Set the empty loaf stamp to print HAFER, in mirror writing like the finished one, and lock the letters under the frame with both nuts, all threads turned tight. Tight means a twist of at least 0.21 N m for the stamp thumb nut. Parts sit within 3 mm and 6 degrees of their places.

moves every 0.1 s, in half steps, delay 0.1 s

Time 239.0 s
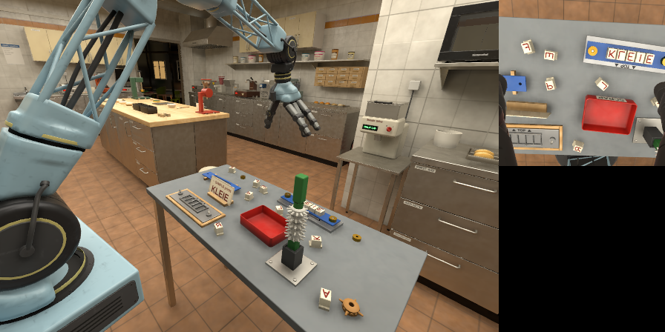C521 R535543472514598514569500427152t500407676i530625657m500590678r470625657e453450376

R496508504t500502500m500498500
R492516511499496501500t500506500m500494500
R483530523497494503500t500509500m500491500
R477540531496492504500t500510500m500490500
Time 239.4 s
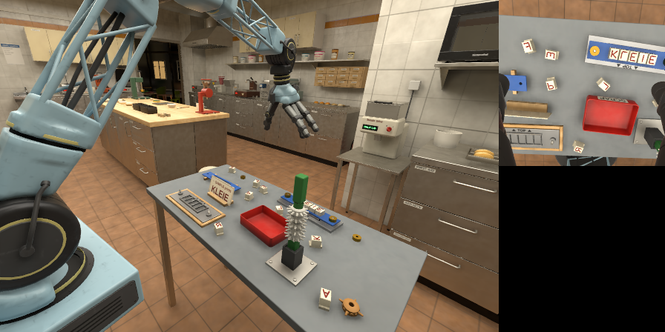C521 R534545474514598513570500429151t500411676i530625657m500586679r470625657e453451377

R472550540496490504500t500510499m500490499
R470558544494488506500t500509499m500490499
R469562545494488506500t500507500m500489500
R467566544494488506500t500506500m500489500
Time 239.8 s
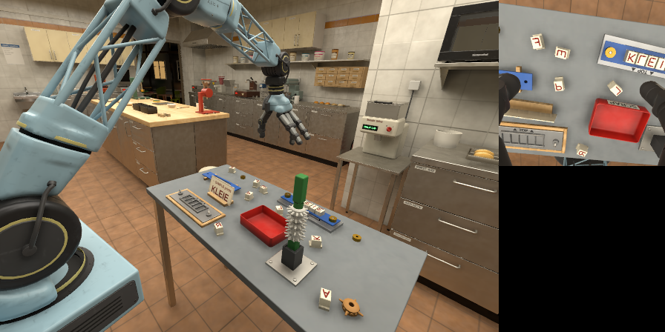C521 R528556482509599510575500434126t500423676i530625657m500573678r470625657e455456384

R467566544494490506500t500506500m500489500
R469566542496490504500t500507500m500489500
R470568541494490503500t500508499m500489500
R470568541494488503500t500508499m500488500
